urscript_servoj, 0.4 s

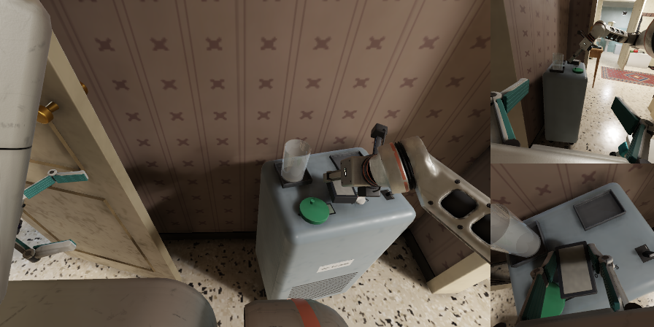R joints 1 82 38 129 -136 81 15, 615 -494 783, 59 0 -80, -2 -100 -1, 59. L joints 36 54 -10 144 -88 46 -57, 476 99 868, 23 -97 -11, -97 -21 -12, 144. Torso joints 84. Camera 192 -226 1280, 70 -2 -72, -2 -100 0
servoj([0.0198, 1.4265, 0.6650, 2.2474, -2.3802, 1.4118, 0.2573]) # right
rq_move(151) # right
servoj([0.6222, 0.9359, -0.1687, 2.5136, -1.5431, 0.8018, -0.9879]) # left
rq_move(0) # left
set_torso([0.084])

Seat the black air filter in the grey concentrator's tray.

servoj([-0.0098, 1.7278, 0.6133, 2.1137, -2.3466, 1.4399, 0.6812]) # right
rq_move(168) # right
